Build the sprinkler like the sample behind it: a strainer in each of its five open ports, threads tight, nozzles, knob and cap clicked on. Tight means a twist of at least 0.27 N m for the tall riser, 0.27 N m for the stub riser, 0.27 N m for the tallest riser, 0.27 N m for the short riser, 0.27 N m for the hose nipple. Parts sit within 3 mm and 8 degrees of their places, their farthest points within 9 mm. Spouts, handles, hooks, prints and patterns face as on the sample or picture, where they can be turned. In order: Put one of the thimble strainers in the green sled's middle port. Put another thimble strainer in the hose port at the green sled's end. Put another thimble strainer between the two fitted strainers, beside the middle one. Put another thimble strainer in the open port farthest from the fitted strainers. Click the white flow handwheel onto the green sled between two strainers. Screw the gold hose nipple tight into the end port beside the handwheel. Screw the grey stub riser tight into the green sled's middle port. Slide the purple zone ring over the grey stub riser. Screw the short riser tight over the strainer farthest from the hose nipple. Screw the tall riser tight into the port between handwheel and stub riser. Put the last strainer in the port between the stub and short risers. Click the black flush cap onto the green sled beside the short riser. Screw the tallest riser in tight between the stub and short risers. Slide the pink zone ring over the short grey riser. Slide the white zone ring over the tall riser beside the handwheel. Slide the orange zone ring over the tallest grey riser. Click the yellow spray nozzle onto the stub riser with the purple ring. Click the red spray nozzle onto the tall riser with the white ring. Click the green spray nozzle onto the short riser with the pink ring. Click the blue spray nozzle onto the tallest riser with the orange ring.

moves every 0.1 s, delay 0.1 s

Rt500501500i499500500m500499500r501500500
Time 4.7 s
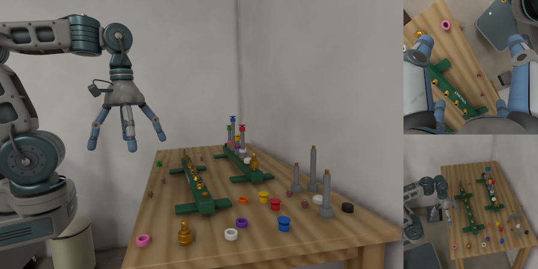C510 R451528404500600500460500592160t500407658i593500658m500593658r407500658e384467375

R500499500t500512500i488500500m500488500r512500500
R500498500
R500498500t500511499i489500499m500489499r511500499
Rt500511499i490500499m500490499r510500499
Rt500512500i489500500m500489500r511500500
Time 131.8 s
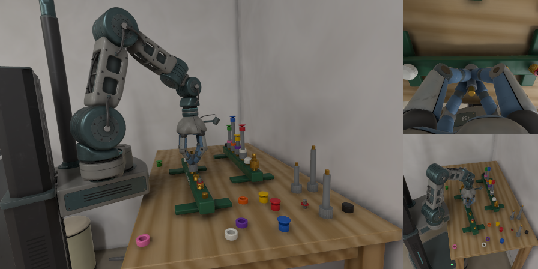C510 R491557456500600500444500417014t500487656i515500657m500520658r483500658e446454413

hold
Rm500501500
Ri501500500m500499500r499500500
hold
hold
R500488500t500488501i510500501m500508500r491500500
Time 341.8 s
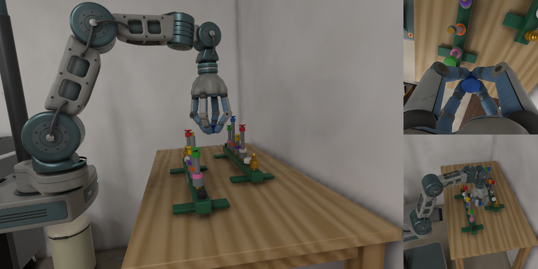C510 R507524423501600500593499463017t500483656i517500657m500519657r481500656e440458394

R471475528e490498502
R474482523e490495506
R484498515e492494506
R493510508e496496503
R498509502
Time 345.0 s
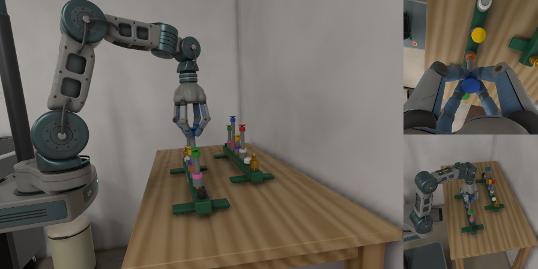C510 R493530437500600500593500463017t500483656i517500657m500519657r481500656e433456397

Rt500496500i505500500m500505500r496500500
Rt500489501i512500500m500510500r490500500
Rm500510500r489500500
Rm500506501r494500501
R500499499
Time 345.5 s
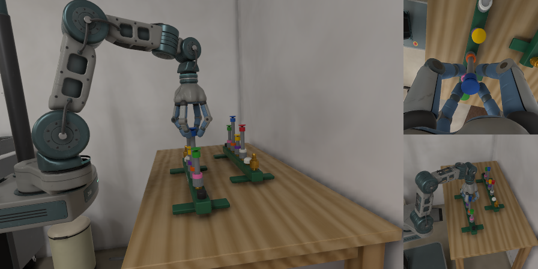C510 R493530438500600500593500464038t500472657i528500657m500529657r471500657e434456397

Ri501500500
Rm500499500
hold
hold
R497490500t500487501i512500501m500512500r488500500
R492479499500499500500t500483501i516500501m500516500r484500500
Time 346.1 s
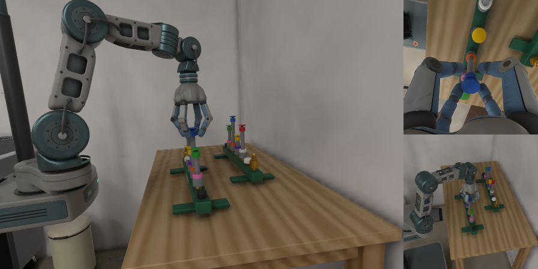C510 R493530437500600500593500464042t500470657i531500657m500531658r469500658e434456397

R481471496500497500500t500486500i514500500
R471467495500495500500
R465468493500494500500
R462471492500494501500
R462477493499494501500
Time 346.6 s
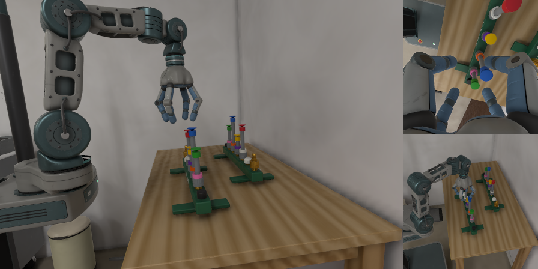C510 R481515436501600501595500470074t500453657i546500657m500546658r454500658e424453391

R463483493499494501500
R471494494500495501500
R480504496500496501500
R490506498
hold
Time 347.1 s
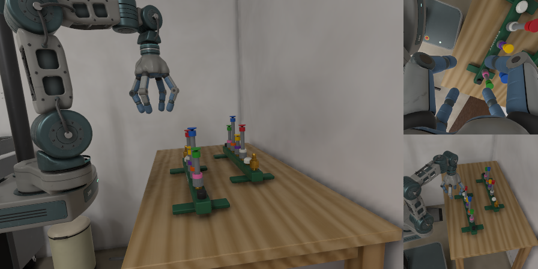C510 R463508433500600500598500480074t500453657i547500657m500547658r453500658e413453382

hold
R500500500500500500500
hold
hold
hold
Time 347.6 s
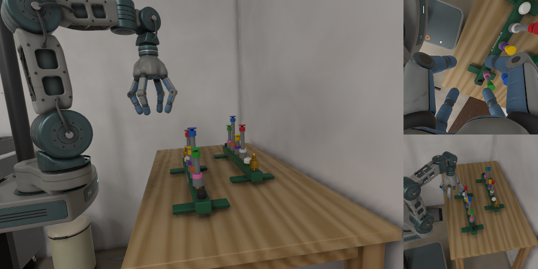C510 R463508433500600500598500480074t500453657i547500657m500547658r453500658e413453381

hold
hold
hold
hold
hold
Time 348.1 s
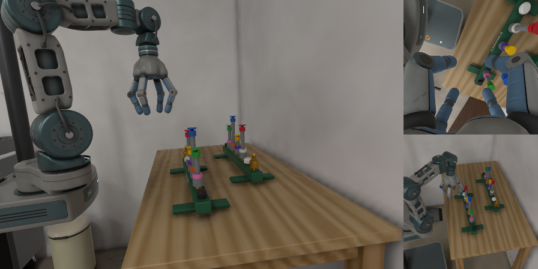C510 R463509433500600500598500480074t500453657i547500657m500547658r453500658e413453381

done
